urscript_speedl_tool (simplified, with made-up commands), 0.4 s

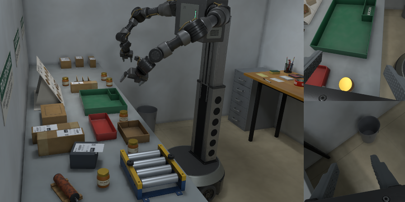R -195 629 2689, 6 78 63, 100 0 -9, 57. L -103 528 1708, -44 66 61, 90 27 35, 110. Base. Camera 1570, 1 35 94, 100 -4 0

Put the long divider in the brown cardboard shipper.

right: speedl(in_tool([0.000, 0.000, 0.000, 0.00, 0.00, 0.00]), a=5)
right: rq_move(180)
left: speedl(in_tool([0.000, 0.000, 0.000, 0.00, 0.00, 0.00]), a=5)
left: rq_move(0)
set_base([0.000, 0.000, 0.000])
